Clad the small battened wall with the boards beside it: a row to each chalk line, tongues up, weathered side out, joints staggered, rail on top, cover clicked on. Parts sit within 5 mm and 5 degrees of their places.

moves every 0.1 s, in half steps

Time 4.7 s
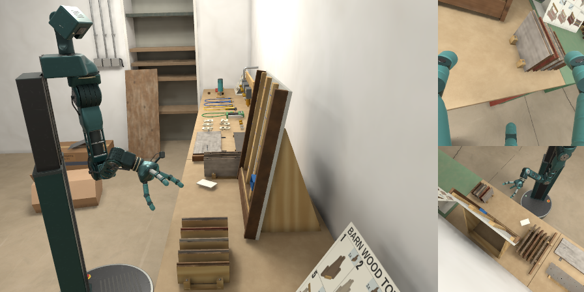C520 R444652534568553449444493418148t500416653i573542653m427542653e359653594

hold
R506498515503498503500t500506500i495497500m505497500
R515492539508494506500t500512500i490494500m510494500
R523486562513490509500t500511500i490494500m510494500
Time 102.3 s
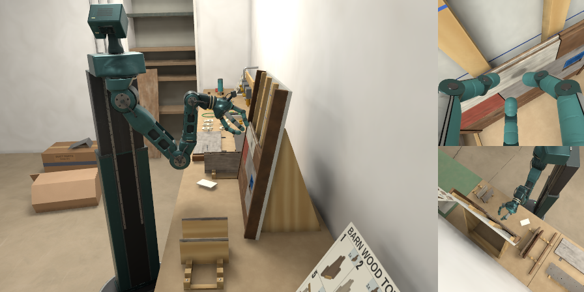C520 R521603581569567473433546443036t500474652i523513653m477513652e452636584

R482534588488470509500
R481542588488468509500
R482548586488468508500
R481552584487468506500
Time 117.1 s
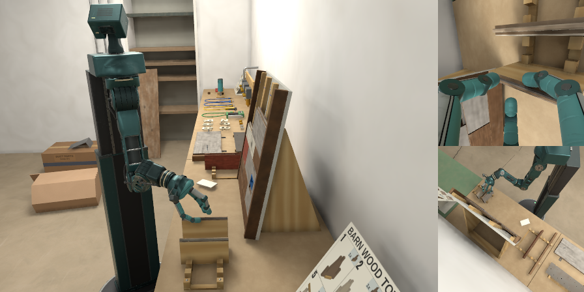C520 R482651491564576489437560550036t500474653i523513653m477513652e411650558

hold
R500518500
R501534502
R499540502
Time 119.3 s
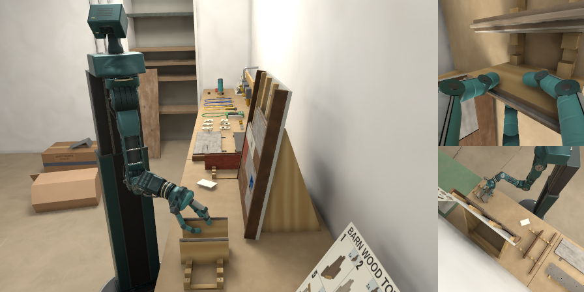C520 R482662492564576490437559550030t500473653i523513653m486508657e408651563

Rt500508496i493496496
hold
hold
R500482500
R500460500
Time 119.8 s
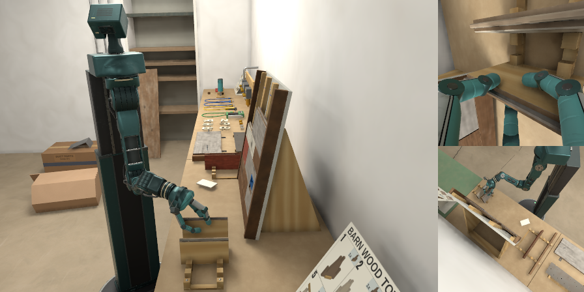C520 R482661492564577490436559550029t500475651i522513652m485509658e408651562

R502436501498498499500
R505420511498494499500
R511418534497484497500
R520426559496474495500
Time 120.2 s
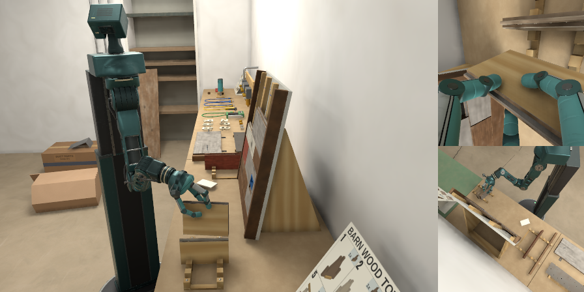C520 R483645495565576493435561545027t500477651i521512651m485509658e411650557

R524436574495468495500
R526444580495466495500
R524450581494464493500
R522452579494464493500
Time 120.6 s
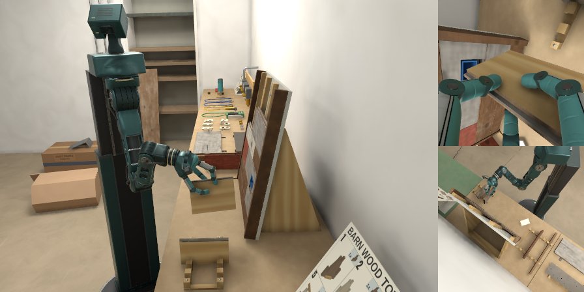C520 R489633512568573506428565525027t500477651i521512651m485509658e414649554

R521452577494464493500
R522452579496464493500
R522454579495464491500
R522456579494466491500
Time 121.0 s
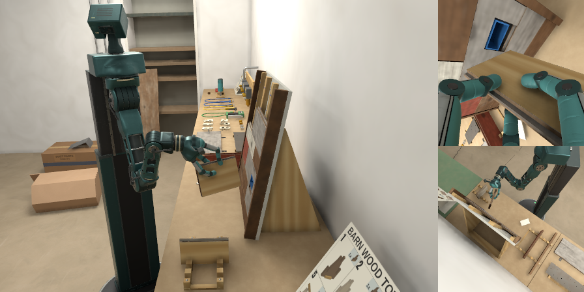C520 R494623530568570521428569503027t500477651i521512651m485509658e419647551

R520456580494466493500
R520456580494464493500
R519456578494464493500
R519456578496464493500
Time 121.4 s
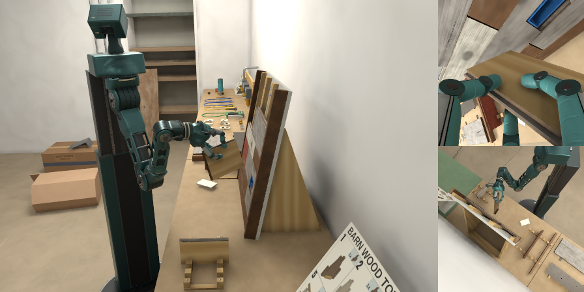C520 R498613548564568535434572480027t500477651i521512651m485509658e427644549

R517458578495466491500
R518458580494466491500
R518456582494464491500
R519454584494464493500
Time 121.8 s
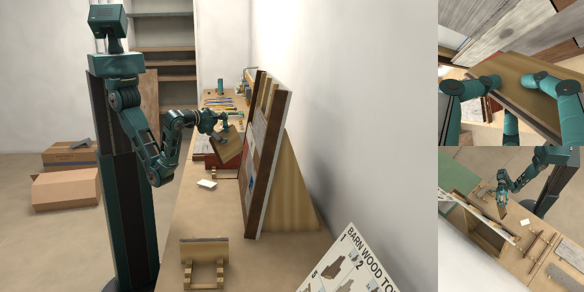C520 R502604566557567548446574461027t500476651i521512651m485509658e438639548

R521454583494466493500
R522452587492466494500
R524452589493468496500
R526450588493470496500
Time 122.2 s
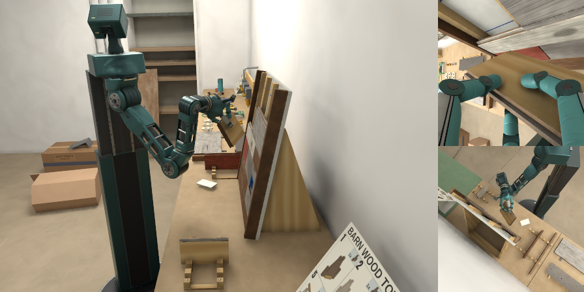C520 R506594585546568557461573444027t500476651i521512651m485509658e454630552

R529454583493474496500
R533458576493478496500
R534468563493484496500
R528476548493488498500
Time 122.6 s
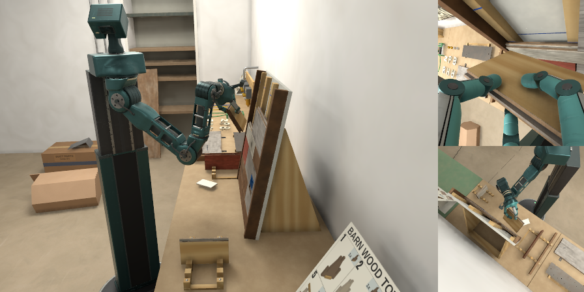C520 R513586602537571560473570434027t500476651i521512651m485509658e467620561

R515486525
R504494507499498498500
hold
hold
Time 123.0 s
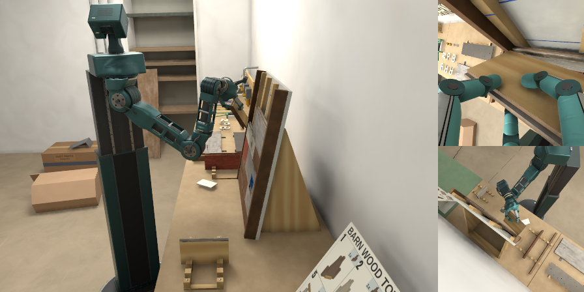C520 R515584606536572560475569432027t500476651i521512651m485509658e470617563

hold
hold
R499500498500494508500
R503498495500490515500
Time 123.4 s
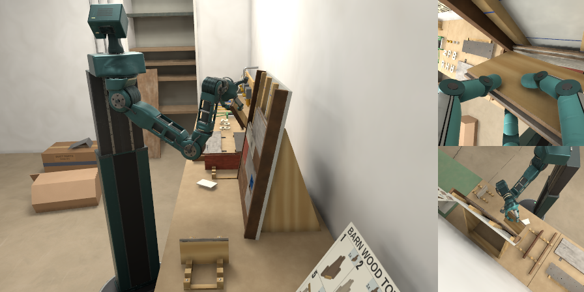C520 R515584605531573561474568431027t500477651i521512651m485509658e470617563

R517498493502492514500
R528502496501498510500
R530504502500502506500
R522502506499502504500
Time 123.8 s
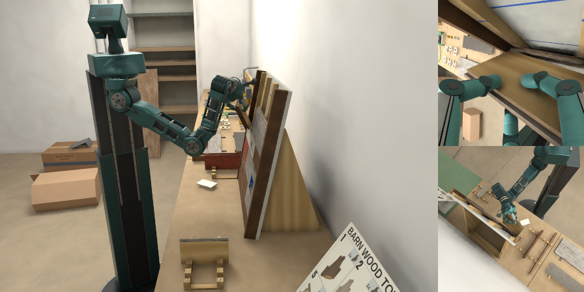C520 R521585605525575562471566431027t500477651i521512651m485509658e473613563

R513500509
R506500509500498500500
R507500504502496499500
R510500497502492499500
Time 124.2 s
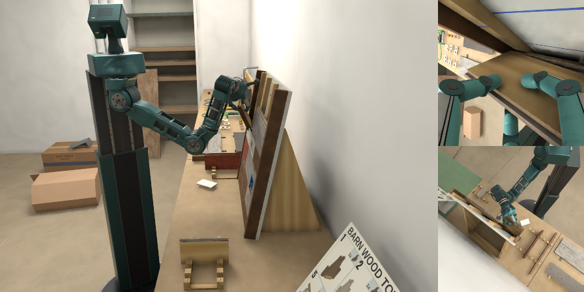C520 R523585606523575563472567431027t500476651i521512651m485509658e473612564

R515502494502490499500
R516504491502488499500
R511508493502492499500
R501510498
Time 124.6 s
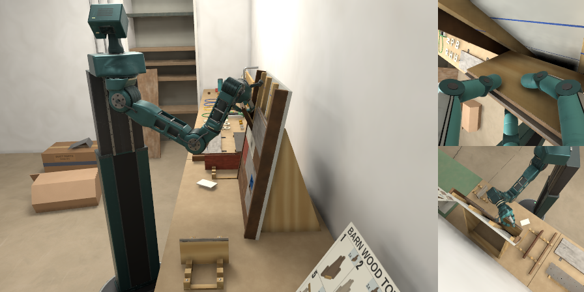C520 R525587605519574565476567430027t500477651i521512651m485509658e474610563

R498508501
R498506501
hold
R500504500
Rt500495504i502501504
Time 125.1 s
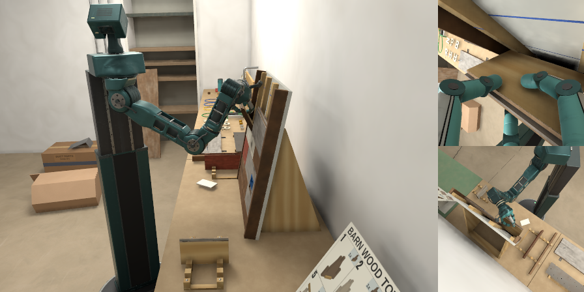C520 R525587605519574565477568430026t500477650i521512650m485509658e474611563

Rt500493505i503502505
Rt500495504i501501503m514492493
Rt500503498i498499498m504498498
Rt500506496i496498496m498501501
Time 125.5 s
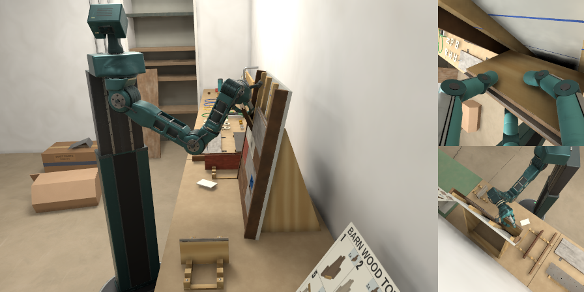C520 R525587605519574565477568430032t500471655i525514654m486508657e473611563

Rt500504496i498499496m498501500
R502500499t500501498i500500498m498501500
R502496499501500498500t500498499i502501499m498501499
R502494499501500496500t500497500i502501500m498501499
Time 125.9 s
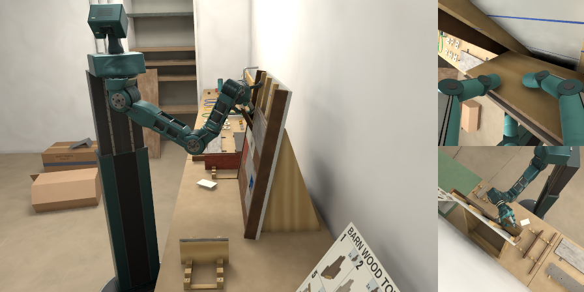C520 R525587605519573565477568430032t500475651i523513651m482510658e473611563

R504492499500500492500t500499500
R506488500499500490500t500502500i499499500
R508486500501500487500t500504500i498499500
R510484499501500487500t500504500i496498500
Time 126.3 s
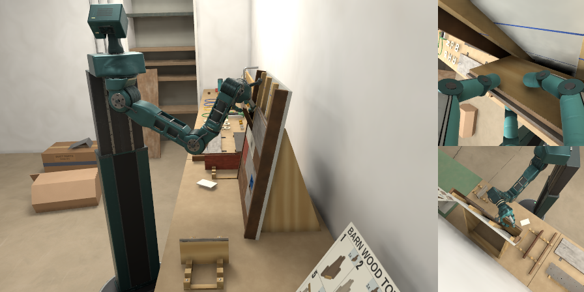C520 R527585605525572565482569430033t500475651i523514651m480511657e474611563

R514480498501500481500i496498500
R518476499501500475500t500502500
R521482501501500473500
R521486501499500473500
